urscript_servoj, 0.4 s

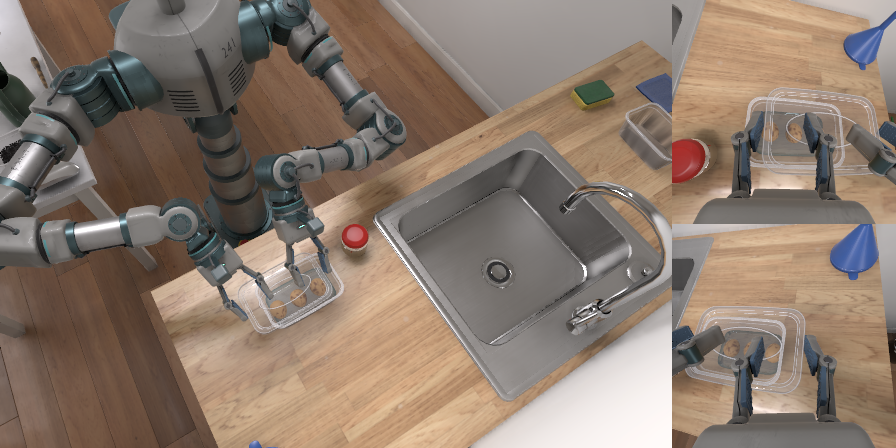R joints 100 50 -101 125 -134 63 83, 540 -137 120, 70 21 -68, 15 -98 -14, 52. L joints 66 16 -63 112 26 -100 -105, 545 -8 120, 71 -9 -70, 1 -99 14, 52. Torso joints 363. Base. Camera 852 -152 991, -39 25 -89, 52 85 1
servoj([1.7480, 0.8702, -1.7637, 2.1869, -2.3341, 1.0912, 1.4564]) # right
rq_move(117) # right
servoj([1.1495, 0.2741, -1.0925, 1.9556, 0.4581, -1.7505, -1.8409]) # left
rq_move(116) # left
set_torso([0.363])
set_base([0.000, 0.000, 0.0000])

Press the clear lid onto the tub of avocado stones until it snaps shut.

servoj([1.7236, 0.7892, -1.7447, 2.1690, -2.3575, 1.1099, 1.5086]) # right
rq_move(122) # right
servoj([1.1312, 0.3394, -1.0684, 2.0058, 0.4839, -1.7230, -1.8536]) # left
rq_move(121) # left
set_base([0.000, 0.000, 0.0001])
